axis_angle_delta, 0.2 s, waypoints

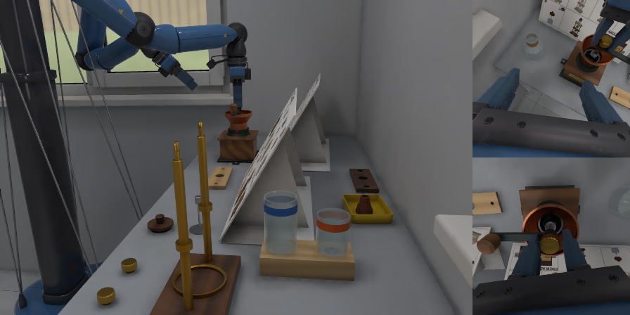R 530 171 193, 0 0 -100, -18 98 0, 35. L 352 223 258, 63 32 -71, 38 -92 -8, 94. Base. Camera 774 -1148 397, -18 94 -28, 98 18 -3

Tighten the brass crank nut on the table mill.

right position: 0.0 0.0 0.1; rotation: 0.00 0.00 1.00 29.0
left position: 0.0 0.0 0.0
base: 0.0 0.0 0.0
